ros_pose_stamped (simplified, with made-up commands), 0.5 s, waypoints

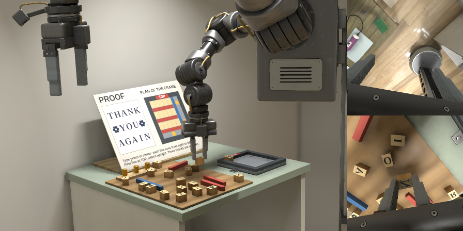R 392 -333 83, 1 0 -100, -89 -45 -1, 27. L 461 470 456, 0 0 -100, 0 -100 0, 110. Camera -31 1496 621, 26 -94 -21, -97 -26 -4
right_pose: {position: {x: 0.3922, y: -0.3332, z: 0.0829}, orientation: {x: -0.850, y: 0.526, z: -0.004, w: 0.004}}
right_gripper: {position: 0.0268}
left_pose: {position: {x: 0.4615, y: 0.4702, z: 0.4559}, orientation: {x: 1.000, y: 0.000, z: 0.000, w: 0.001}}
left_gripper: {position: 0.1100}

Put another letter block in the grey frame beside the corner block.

right_pose: {position: {x: 0.3440, y: -0.4374, z: 0.0868}, orientation: {x: -0.663, y: 0.748, z: -0.003, w: 0.004}}
right_gripper: {position: 0.0000}
left_pose: {position: {x: 0.4612, y: 0.4691, z: 0.4565}, orientation: {x: 1.000, y: 0.000, z: 0.000, w: 0.000}}
